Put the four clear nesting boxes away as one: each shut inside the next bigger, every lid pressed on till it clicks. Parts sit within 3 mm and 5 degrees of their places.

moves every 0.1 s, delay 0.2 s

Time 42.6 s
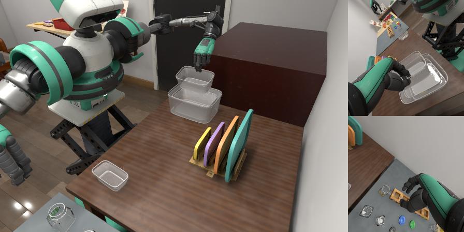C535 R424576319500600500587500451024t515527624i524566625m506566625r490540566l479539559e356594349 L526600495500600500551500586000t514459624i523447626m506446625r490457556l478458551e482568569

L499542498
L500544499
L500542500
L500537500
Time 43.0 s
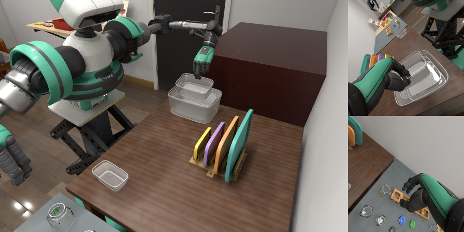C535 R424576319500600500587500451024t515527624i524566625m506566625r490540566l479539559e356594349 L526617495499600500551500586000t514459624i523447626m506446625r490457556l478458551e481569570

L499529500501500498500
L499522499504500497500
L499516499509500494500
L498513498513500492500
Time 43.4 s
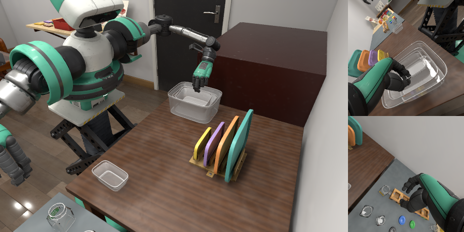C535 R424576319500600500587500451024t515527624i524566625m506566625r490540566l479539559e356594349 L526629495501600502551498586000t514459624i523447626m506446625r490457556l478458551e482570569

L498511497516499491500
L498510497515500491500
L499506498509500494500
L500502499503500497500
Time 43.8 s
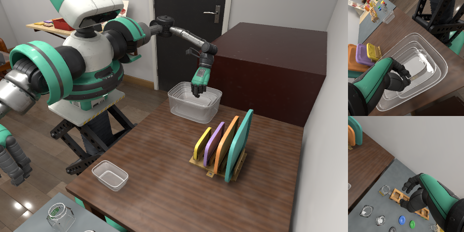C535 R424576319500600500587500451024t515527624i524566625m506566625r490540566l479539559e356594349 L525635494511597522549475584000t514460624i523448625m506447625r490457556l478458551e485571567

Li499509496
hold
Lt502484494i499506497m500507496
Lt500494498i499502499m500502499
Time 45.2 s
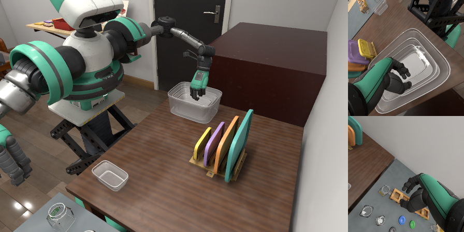C535 R424576319500600500587500451024t515527624i524566625m506566625r490540566l479539559e356594349 L526636494516595527548469582012t515468625i523440625m506440625r490459561l478460555e485571567

L499500499r500502503l500500502
Lr500501503l500500502
L499499500l500500501
L500494500r500499501
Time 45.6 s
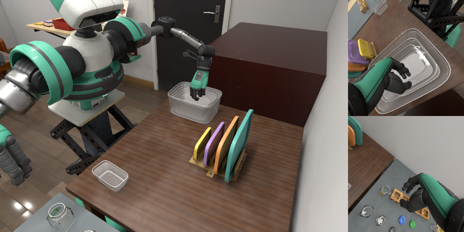C535 R424576319500600500587500451024t515527624i524566625m506566625r490540566l479539559e356594349 L525636494516595527548469582013t515467625i524440626m506440625r490461564l479461559e485571567

L500489500499500501500r500499501
L499484499494500504500r500499501
L498482497489500507500
L499488498491500505500
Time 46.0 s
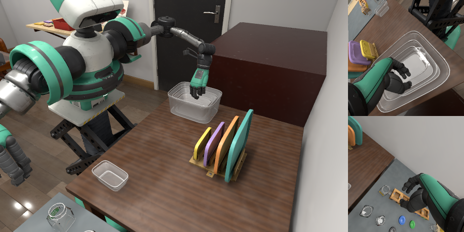C535 R424576319500600500587500451024t515527624i524566625m506566625r490540566l479539559e356594349 L525632494513596523549473583013t515467625i524440626m506440625r490460565l479461560e485571567

L500496499496500502500
hold
hold
L498504494499501501500
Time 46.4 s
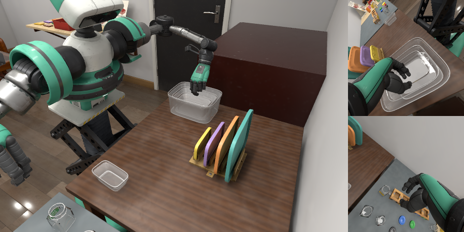C535 R424576319500600500587500451024t515527624i524566625m506566625r490540566l479539559e356594349 L525629493509598515550483585013t515467625i524440626m506440625r490460566l479461560e483570568

L496508488498501502500
L497511489498501501500
L499512493
L499511498499500500500
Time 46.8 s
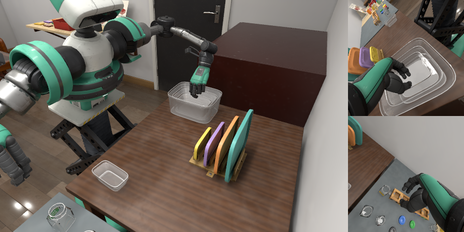C535 R424576319500600500587500451024t515527624i524566625m506566625r490540566l479539559e356594349 L524632489507599513551485585013t515467625i524440626m506440625r490460566l479461560e485571567

L500508501
L502504503
L502502504
L502500504
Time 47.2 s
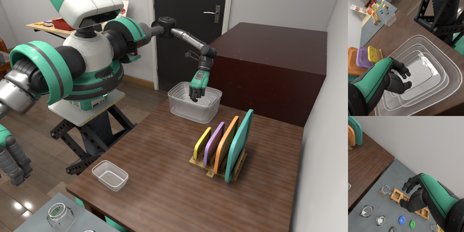C535 R424576319500600500587500451024t515527624i524566625m506566625r490540566l479539559e356594349 L524635489507599512551486585013t515467625i524440626m506440625r490460566l479461560e486572567

L502500504
L502499504
L502500503
L501500502
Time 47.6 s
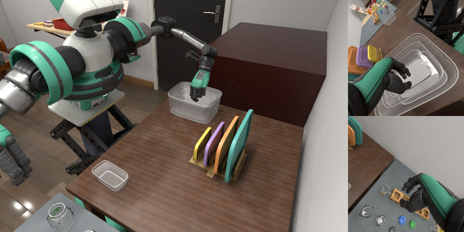C535 R424576319500600500587500451024t515527624i524566625m506566625r490540566l479539559e356594349 L525636491507599512551486585013t515467624i524440626m506440625r490460566l479461560e485571567

L500499500
L499496499
L498491498
L498482498
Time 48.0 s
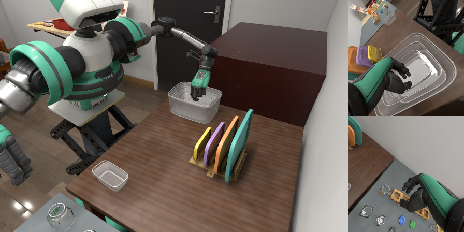C535 R424576319500600500587500451024t515527624i524566625m506566625r490540566l479539559e356594349 L525635491507599512551486585012t515467624i524440626m506440625r490460566l479461560e485571567

L499475498
L500481499
L500493500
hold
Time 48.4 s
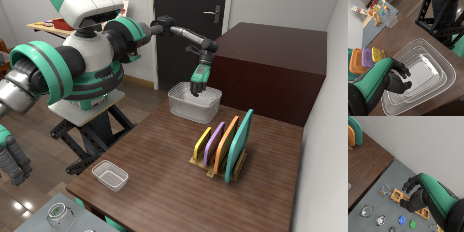C535 R424576319500600500587500451024t515527624i524566625m506566625r490540566l479539559e356594349 L524627490508599512551486585012t515467624i524440626m506440625r490460566l479461560e484570567

hold
L497484496500501501500t500503500i500497500m500497500
L491470489499501501500
L481473474
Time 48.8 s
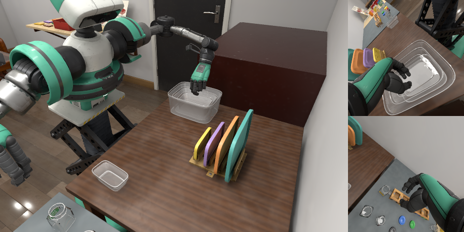C535 R424576319500600500587500451024t515527624i524566625m506566625r490540566l479539559e356594349 L524625489507599512551486585014t515468625i524439626m506439625r490460566l479461560e485570567

L471484461499501501500
L466492454
L464497452498500501500e522504480
L463500451498500502500e524503478
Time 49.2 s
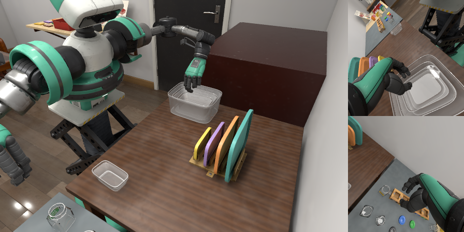C535 R424576319500600500587500451024t515527624i524566625m506566625r490540566l479539559e356594349 L513616475506599510553488584018t515470625i524437626m506437625r490460566l479461560e490572563

L464500452498501501500e527504470
L464500452498501501500e527506467
L464499451e527505463
L463500451497501501500e526505456
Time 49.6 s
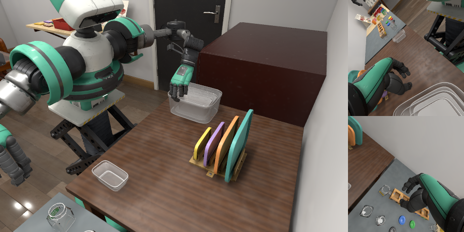C535 R424576319500600500587500451024t515527624i524566625m506566625r490540566l479539559e356594349 L496616451505600508553491584018t515470625i524437626m506437625r490460566l479461560e502573550

L463500451497501501500e524505452
L464500451e521504448
L464499451498500501500e517502445
L464500452498501501500e512502443
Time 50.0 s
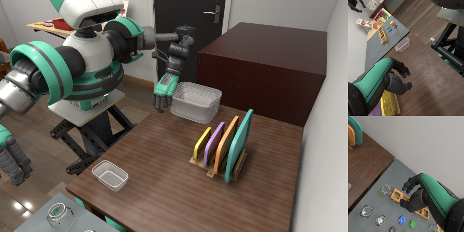C535 R424576319500600500587500451024t515527624i524566625m506566625r490540566l479539559e356593349 L482616432504600506554493584018t515470625i524437626m506437625r490460566l479461560e512575529

L464500451497501501500e507501442
L465500451497500501500e501500441
L465501451498500501500e496500440
L465501451498500501500e492500443
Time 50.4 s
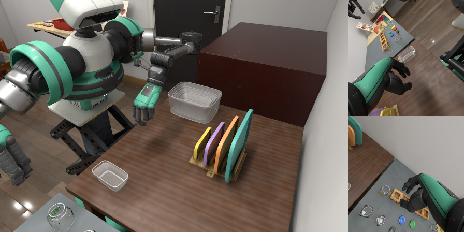C535 R424576319500600500587500451024t515527624i524566625m506566625r490540566l479539559e356593349 L467616411502600504555495583018t515470625i524437626m506437625r490460566l479461560e516575504

L465505452497501501500e487501446
L469514458497501501500
L475524465
L482528474498500501500
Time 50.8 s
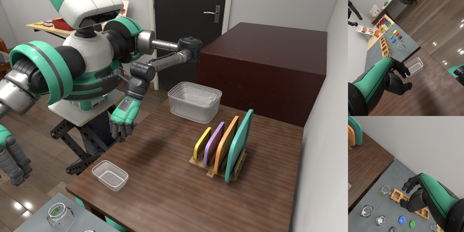C535 R424576319500600500587500451024t515527624i524566625m506566625r490540566l479539559e356593349 L452619391501600502557498582018t515470625i524437626m506437625r490460566l479461560e511576481

L488525482
L495516490
hold
hold
